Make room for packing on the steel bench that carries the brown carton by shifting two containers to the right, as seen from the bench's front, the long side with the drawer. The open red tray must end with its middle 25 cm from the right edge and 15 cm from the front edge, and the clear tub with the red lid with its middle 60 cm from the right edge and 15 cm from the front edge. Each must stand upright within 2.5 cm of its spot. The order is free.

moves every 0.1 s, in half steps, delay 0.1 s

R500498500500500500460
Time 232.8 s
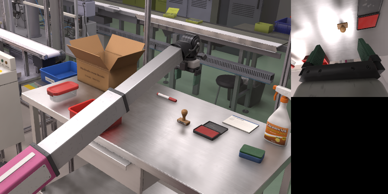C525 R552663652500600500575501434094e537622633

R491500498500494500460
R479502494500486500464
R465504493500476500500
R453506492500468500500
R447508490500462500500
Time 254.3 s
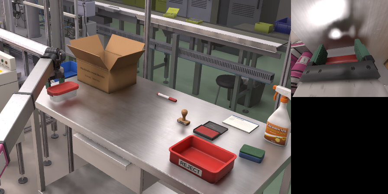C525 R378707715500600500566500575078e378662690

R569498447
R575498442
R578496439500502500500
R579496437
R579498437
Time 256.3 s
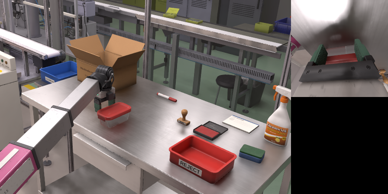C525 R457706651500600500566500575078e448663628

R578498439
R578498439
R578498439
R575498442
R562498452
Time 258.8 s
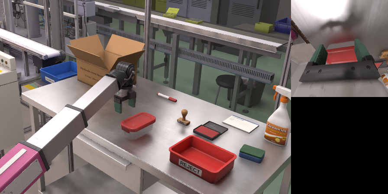C525 R479690633500600500566500575078e467646612

R500458500
R500480500
hold
hold
hold
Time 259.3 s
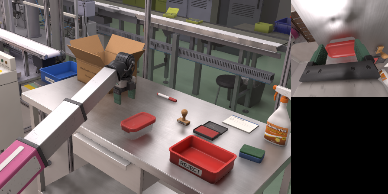C525 R479683633500600500566500575078e467642613

hold
hold
R503498500
hold
hold
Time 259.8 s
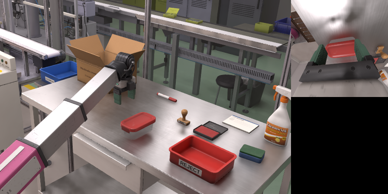C525 R479683633500600500566500575078e467642613

hold
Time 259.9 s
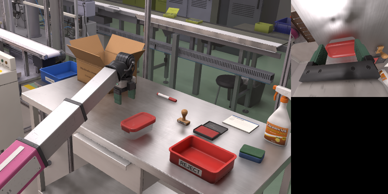C525 R479683633500600500566500575078e467642613

hold
hold
hold
R501498498
done
